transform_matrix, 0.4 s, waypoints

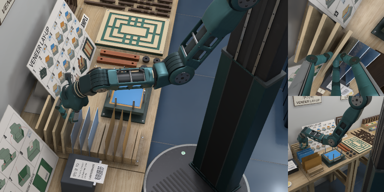R 531 -251 129, 12 -12 -99, -66 73 -17, 4, tips 0 -17 153, 6 3 152, -6 3 151. Base. Camera 1066 694 1487, -45 -48 -75, -78 62 7
matrix: -0.743 -0.660 0.115 0.531 -0.670 0.733 -0.118 -0.251 -0.007 -0.165 -0.986 0.129; gripper: 0.004; thumb: 0.000 -0.017 0.153; index: 0.006 0.003 0.152; middle: -0.006 0.003 0.151
base: 0.000 0.000 0.000

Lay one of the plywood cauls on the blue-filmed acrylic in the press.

matrix: -0.745 -0.666 0.048 0.535 -0.667 0.744 -0.041 -0.250 -0.009 -0.062 -0.998 0.172; gripper: 0.025; thumb: 0.000 0.010 0.137; index: -0.022 -0.013 0.127; middle: 0.022 -0.013 0.126
